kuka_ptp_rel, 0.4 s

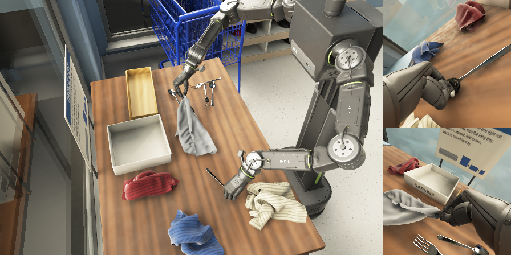R joints 67 48 -88 91 55 -36 58, 591 -162 927, -1 34 -94, 100 9 2, 0, tips 14 34 105, 18 44 106, 3 38 106, -11 38 102, -23 40 92. L joints 47 58 -82 93 23 -47 86, 522 325 814, 2 -7 -100, -94 -35 1, 0, tips 18 -37 68, 15 -36 103, 5 -36 62, -9 -34 55, -19 -33 50. Torso joints 797. Base. Camera 789 919 1906, -14 -66 -74, -97 24 -3

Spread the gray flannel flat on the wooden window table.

L: PTP_REL {A1 1.36, A2 0.04, A3 0.06, A4 -5.89, A5 4.57, A6 4.68, A7 -5.37}
L: SET_index({index_x -0.3, index_y -2.7, index_z 1.2})
